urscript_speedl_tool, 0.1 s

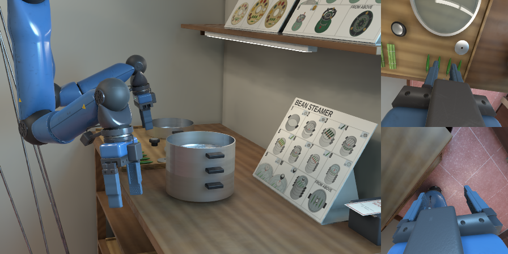R -138 408 1081, 13 98 -12, -32 -7 -95, 94. L -153 426 1853, 17 98 5, 32 -1 -95, 31. Base. Camera 559, 0 23 97, 100 -1 0

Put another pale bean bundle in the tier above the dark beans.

speedl(in_tool([0.000, 0.000, 0.000, 0.00, 0.00, 0.00]), a=5) # right
rq_move(0) # right
speedl(in_tool([-0.054, -0.237, 0.058, 0.00, 0.00, 0.00]), a=5) # left
rq_move(172) # left
set_base([0.000, 0.000, 0.00])
